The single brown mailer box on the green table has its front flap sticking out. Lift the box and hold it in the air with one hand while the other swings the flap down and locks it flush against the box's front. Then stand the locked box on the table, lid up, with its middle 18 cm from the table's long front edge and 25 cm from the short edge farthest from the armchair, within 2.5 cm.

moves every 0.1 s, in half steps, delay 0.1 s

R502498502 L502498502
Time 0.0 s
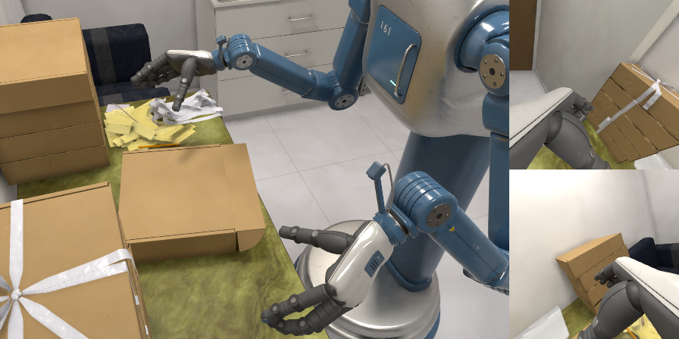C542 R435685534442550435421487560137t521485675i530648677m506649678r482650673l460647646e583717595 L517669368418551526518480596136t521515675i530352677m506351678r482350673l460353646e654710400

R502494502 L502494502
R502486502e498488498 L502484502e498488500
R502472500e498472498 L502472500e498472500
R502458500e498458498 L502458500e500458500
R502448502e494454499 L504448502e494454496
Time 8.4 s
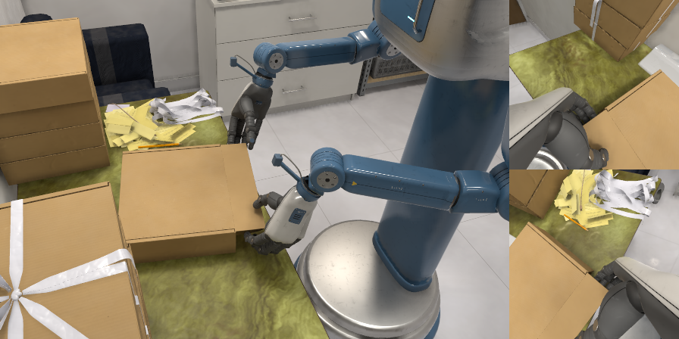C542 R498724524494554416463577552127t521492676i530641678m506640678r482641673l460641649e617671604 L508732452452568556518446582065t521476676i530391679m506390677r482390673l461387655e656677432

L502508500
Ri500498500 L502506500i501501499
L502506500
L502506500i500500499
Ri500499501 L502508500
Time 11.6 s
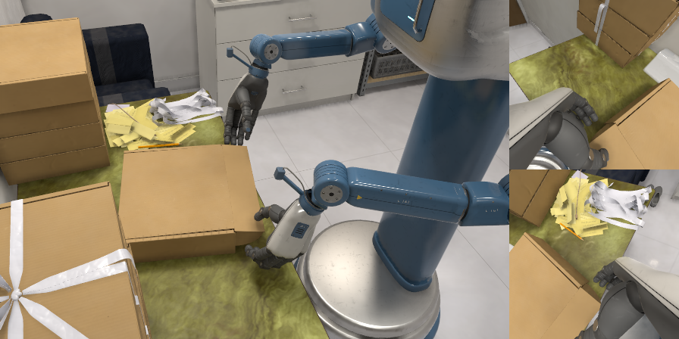C542 R495722534494554416463577552127t521492676i530640678m506640678r482641673l460641649e615669610 L509732441452568556518445582065t521477676i530390678m506390677r482390673l461387655e656676422

R437498487 L429494490
R415498481500502500500 L405492488500502500500e406514492
R397498479 L389490485e389510489
R392496477 L387490484e386506492
R392494477 L393490487500500502500e390500493
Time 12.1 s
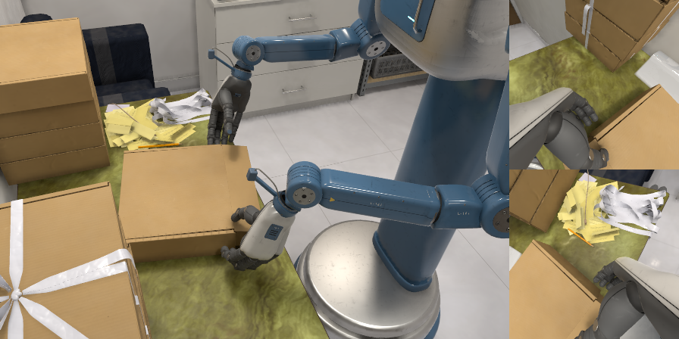C542 R475722530494553416463577552127t521492676i530640678m506640678r482641673l460641649e594674604 L488731438452567556519445581065t521477676i530390678m506390677r482390673l461387655e633678421

R402494476502502500500 L403490490e396488467
R424496473 L420490497e412486468
R450496470 L439490505498500500500
R474498470 L464496519
R490496471 L478494526e468494499
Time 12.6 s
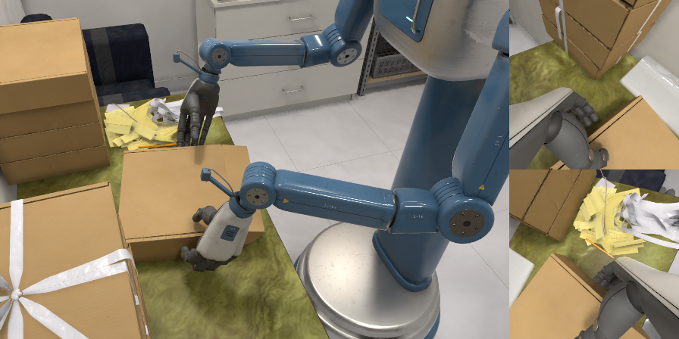C542 R455722523494554416464577552127t521492676i530640678m506640678r482641673l460641649e577676596 L466729437452567557519445581065t521477676i530391678m506390677r482390673l461387655e614676417

R498496476 L490498523500500502500e477492484
R500496482 L493496511e482490478
L499500508e489496489
Lm500502500
Lm500504500
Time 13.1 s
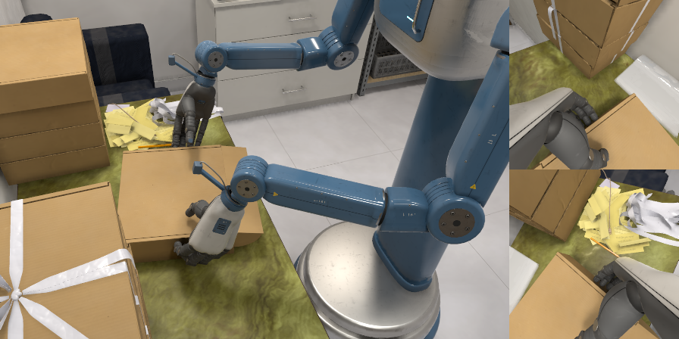C542 R453722520493555417464576554129t521492676i530642678m506642678r482641673l460641649e575676594 L464729441452567556519446582067t521477676i530389678m506388677r482390673l461387655e611675414

Ri500497501 Li500503500
Rm500497501
Ri500496501 Lm499504500
R505498490 L501500508m499505500
R505500486i500496501m500496501 L501500512i499503500
R505496484i500496501 L501496514
R505492484i500495501 L501494514m500506500
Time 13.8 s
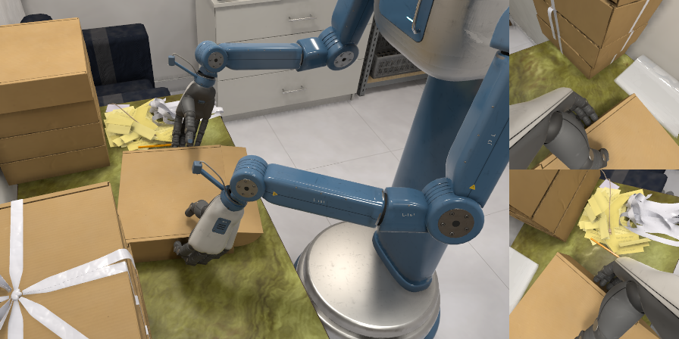C542 R453722520492556417464576554129t521492676i530642678m506642678r482641673l460641649e575677594 L463729441452568555519447582067t521477676i530389678m505388678r482390673l461387655e611675415

R507486487m500495500 L503488512i500504500
R509478489i500493501m500493500 L509478513i500505500
R521474492494496499500 L525472514504500500500m501508499
R537474493494494499500i500493502m500492501 L545474516504498500500i500506500m501509499
R557480495494492499500i500493502e532496523 L571482520504494500500m501510498e558508503
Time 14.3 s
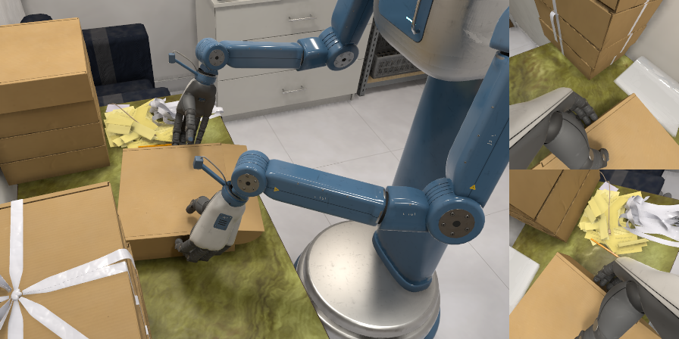C542 R455718520493556418464576555129t521492676i530642677m506643677r482641673l460641649e577676595 L466725441452568555518447583068t521477676i529389678m505387679r482390673l461387655e615676415

R573486496494490501500i500492502m500492501 L594490522504492502500i501507499e582508505
R585492497494488499500 L608494525504492502500m501510498e598508508
R589496497494486499500m500492501 L614498526504492500500e603506513
R589498497492486499500i500492501m500491501 L614498526506492501500m500510498e605500515
R589498497492486499500 L612500526506492501500i499505500e607496515
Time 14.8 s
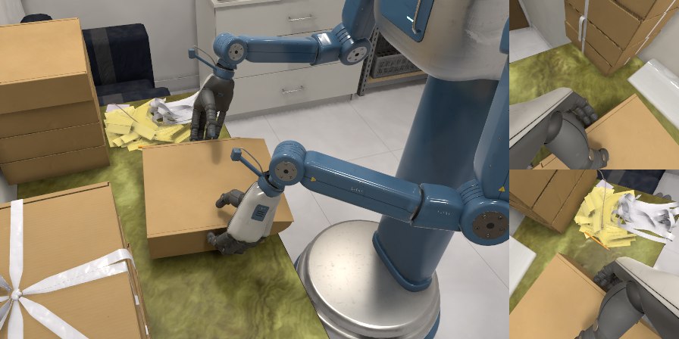C542 R473716522498557418459575552128t521492676i530641678m506642678r482641673l460641649e591674603 L490723444447569550511447584065t521477676i531391678m506390678r482390673l461387655e639677417

R589498497492488497500 L612500528504492502500e607490515
R589496495494486497500i500492502 L612500528504492500500
R583498495494488497500 L604500527506494501500
R573500494494488497500 L588500524506494501500m500510498
R555506493m500492501 L565506520e561484509
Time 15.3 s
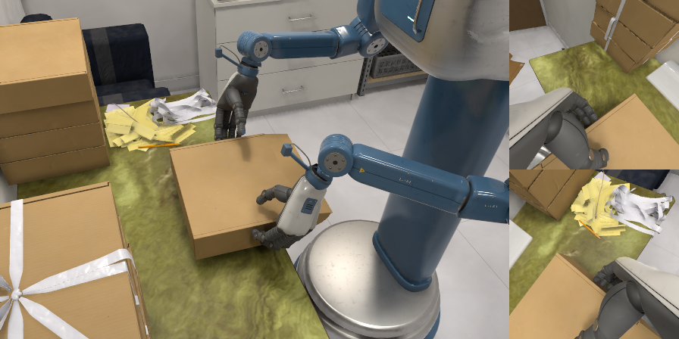C542 R493716524505557418456575549127t521492676i530640678m505641678r482641673l460641649e606671610 L516723448443568546505447585065t521477676i530391678m506390678r482390673l461387655e664674421

R535512491492492497500 L539512515504498502500e536488503
R519520490m500492501 L517520511i500504499
R511522489 L505524510
R509522489 L501522510
R509514489494498499500 L501514512
